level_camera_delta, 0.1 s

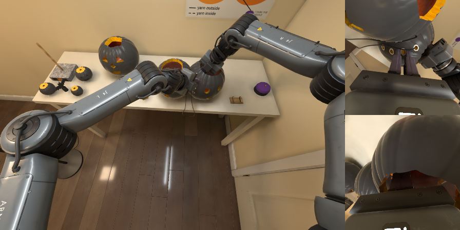R 142 518 507, -37 92 16, 76 39 -52, 4. L 104 476 416, 56 63 53, 39 -77 50, 13. Base. Camera 635, 0 89 46, 100 0 0

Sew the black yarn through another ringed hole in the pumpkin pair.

R497501497497499503497 L500500500 B500500500
